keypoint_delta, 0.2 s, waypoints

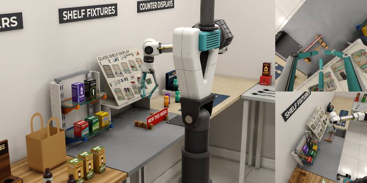R 38 649 2253, -9 99 6, -96 -10 27, 26, tips 0 -19 200, 17 10 199, -16 10 200. Base. Camera 837, 0 27 96, 100 1 0

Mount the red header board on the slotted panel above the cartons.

R545531528503501486502501507t500500500i500500500m500500500 B500500500
